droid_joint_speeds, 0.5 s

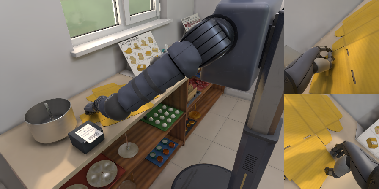R joints 51 29 -79 81 32 -62 63, 575 -131 800, -15 0 -99, 99 -3 -15, 47, tips 15 16 124, 21 78 126, 4 78 125, -12 78 122, -27 80 109. L joints 46 32 -74 59 12 -24 62, 682 242 773, 24 -2 -97, -97 9 -24, 0, tips 33 -78 95, 28 -109 121, 5 -40 64, -10 -37 59, -22 -37 54. Torso joints 775. Base. Camera -120 715 1433, 56 -64 -52, -78 -62 -8

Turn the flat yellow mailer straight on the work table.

[-0.06, 0.17, 0.01, 0.19, -0.03, 0.00, 0.03, 0.51, 0.000, 0.000, 0.000, 0.000, -0.002, -0.002, 0.000, 0.000, 0.000, 0.000, 0.000, 0.000, 0.000, 0.000, 0.000, -0.11, 0.20, -0.02, 0.37, -0.07, 0.00, -0.01, 1.00, 0.000, 0.000, 0.000, 0.002, -0.001, 0.001, 0.000, 0.000, 0.000, 0.000, 0.000, 0.000, 0.000, 0.000, 0.000, 0.001, 0.000, 0.000, 0.000]
